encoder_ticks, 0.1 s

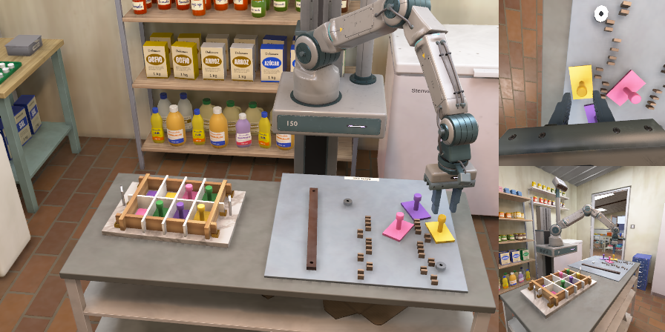R joints -47 53 -19 80 20 51 8, 556 347 91, 0 0 -100, 24 -97 0, 35. Torso joints 422. Base. Camera 1835 69 1009, -83 -14 -54, -14 99 -3
1514,2646,1826,2963,2274,2625,2137,35,422,0,0,2048

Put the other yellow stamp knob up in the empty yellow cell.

1515,2652,1829,2963,2275,2619,2136,35,422,0,0,2048
